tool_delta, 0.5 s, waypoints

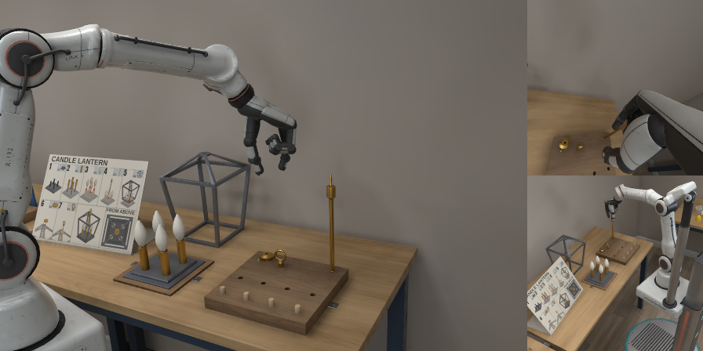R -3 378 1244, -2 100 0, 90 2 44, 24, tips 21 35 177, 21 99 178, 9 62 105, -14 57 94, -30 55 85. Base. Camera 680, -2 31 95, 100 6 0

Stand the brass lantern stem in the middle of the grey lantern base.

R420623511498499447501t500500500i500499500m500500500r500500500l499501499 B500500500
